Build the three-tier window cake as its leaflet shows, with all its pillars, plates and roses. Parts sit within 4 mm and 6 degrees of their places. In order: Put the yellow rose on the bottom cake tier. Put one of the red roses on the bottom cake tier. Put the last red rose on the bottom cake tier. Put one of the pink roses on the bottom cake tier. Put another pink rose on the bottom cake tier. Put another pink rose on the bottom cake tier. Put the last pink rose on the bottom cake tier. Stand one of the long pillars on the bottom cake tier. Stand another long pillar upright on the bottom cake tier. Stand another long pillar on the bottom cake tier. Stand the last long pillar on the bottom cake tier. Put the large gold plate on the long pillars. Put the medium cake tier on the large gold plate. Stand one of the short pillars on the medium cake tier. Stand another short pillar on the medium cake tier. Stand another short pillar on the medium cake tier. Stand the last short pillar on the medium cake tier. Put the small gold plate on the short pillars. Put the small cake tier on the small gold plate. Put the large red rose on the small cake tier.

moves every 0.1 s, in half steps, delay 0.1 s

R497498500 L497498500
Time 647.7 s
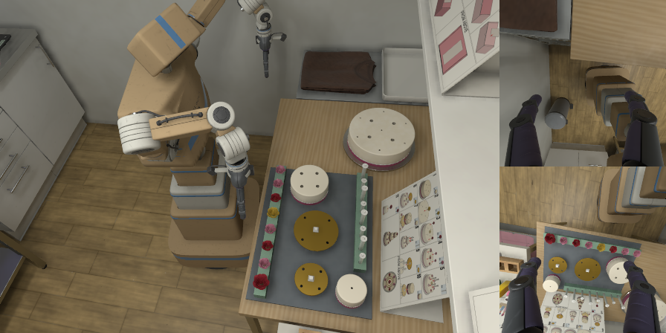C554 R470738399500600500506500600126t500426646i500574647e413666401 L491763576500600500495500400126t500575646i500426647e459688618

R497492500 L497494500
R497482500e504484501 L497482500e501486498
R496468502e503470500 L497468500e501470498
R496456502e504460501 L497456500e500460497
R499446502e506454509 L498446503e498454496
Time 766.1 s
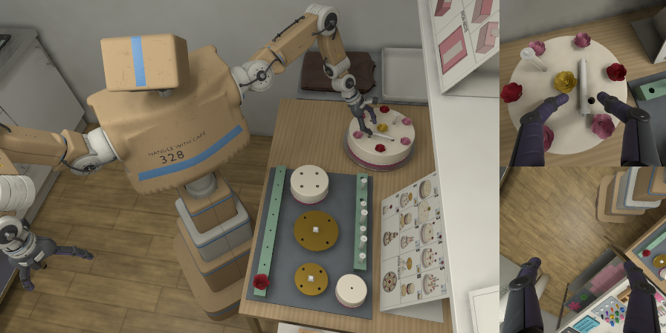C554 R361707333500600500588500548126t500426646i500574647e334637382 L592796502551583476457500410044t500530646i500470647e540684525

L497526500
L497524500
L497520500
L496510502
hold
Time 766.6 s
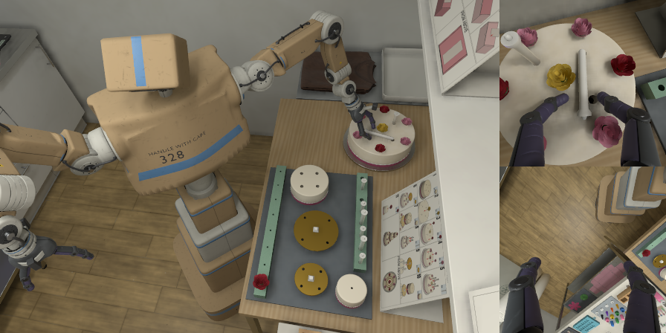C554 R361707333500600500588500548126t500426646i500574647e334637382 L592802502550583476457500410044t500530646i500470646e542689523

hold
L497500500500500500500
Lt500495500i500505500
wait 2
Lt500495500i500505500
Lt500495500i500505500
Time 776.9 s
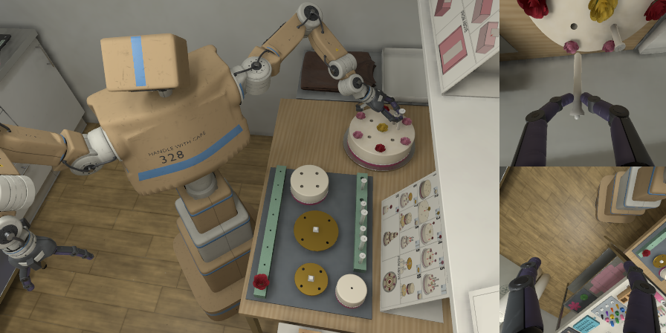C554 R361707333500600500588500548126t500426646i500574647e334636381 L610767493580559493513495599009t500504646i500479646e528693538

L500524500491494498500e510512493
L499530502496496499500e517514488
L497530500497496500500
L497518500
hold
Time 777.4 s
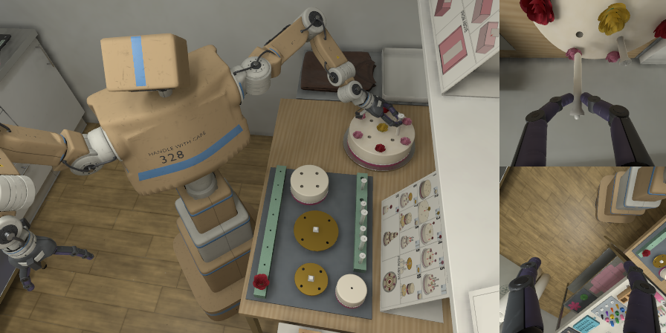C554 R361707333500600500588500548126t500426646i500574647e334636381 L611775492580559493509499600009t500504646i500479646e531695536

hold
hold
L498498503499508502500
L498500506499516504500
L498502509499524504500
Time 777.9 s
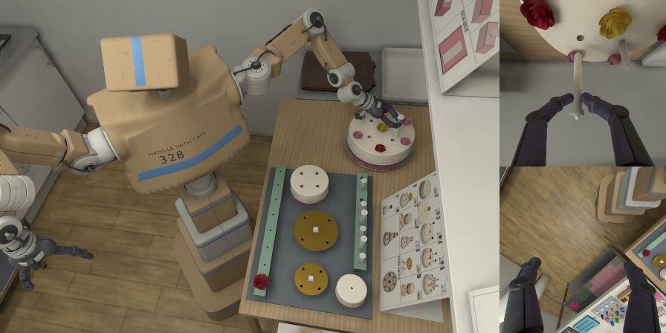C554 R361707333500600500588500548126t500426646i500574647e334636382 L611776493578561487516500599009t500504646i500479646e530694537

L499502512500532507500
L500502513500534507500i500508498
L500502513500532507500
L498500509500524507500i500507498
L499498504499516504500
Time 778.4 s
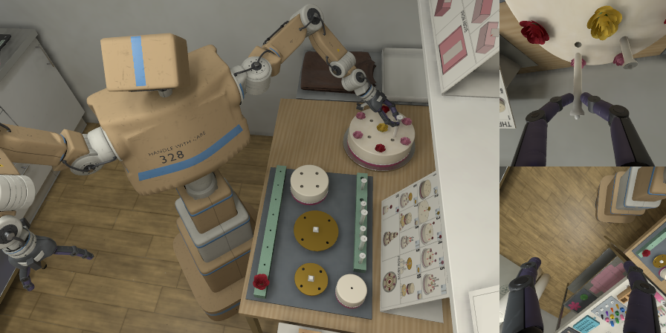C554 R361707333500600500588500548126t500426646i500574647e334636381 L611777495569565468540502591009t500504646i500479646e528692538

L498498503500510503500
hold
hold
hold
L499506502
L499516502500500497500
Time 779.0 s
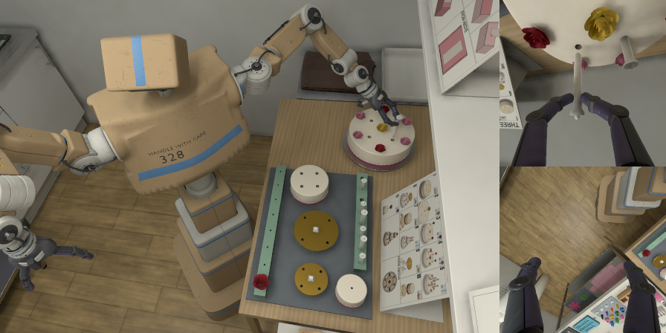C554 R361707333500600500588500548126t500426646i500574647e334636381 L611778495567566465544502590009t500504646i500479646e529692537

L499520502
L497518500
L496518502
L496520502
L497524500
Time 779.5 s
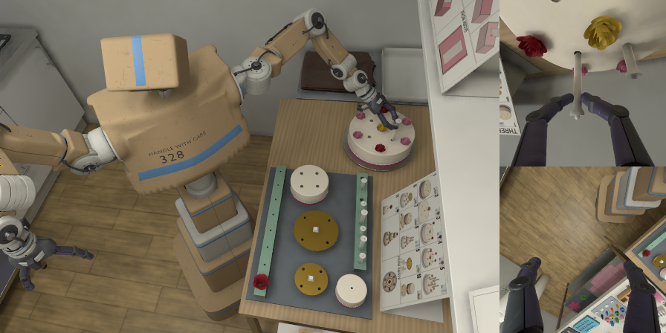C554 R361707333500600500588500548126t500426646i500574647e334636381 L611784495567565465545502590009t500504646i500479646e531695536

L497532500
Re499500502 L497536500e515524486
L498534503e516520482
L499528504e541504458
L499524502e558492436
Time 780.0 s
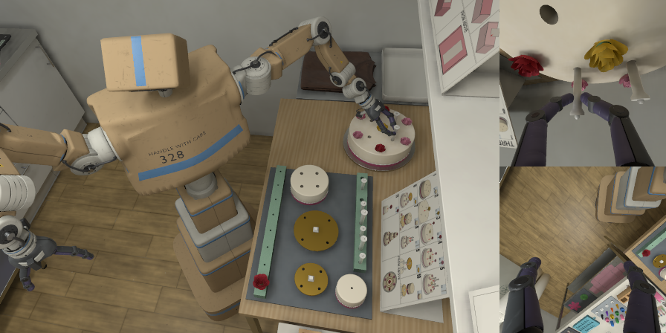C554 R361707333500600500588500548126t500426646i500574647e334636382 L612793495567565465544502590009t500504646i500479646e538699529

L494516498e536498455
Lt500495498e513502482
L496498502
Lt500494497i500509497
Lt500497499i500505499
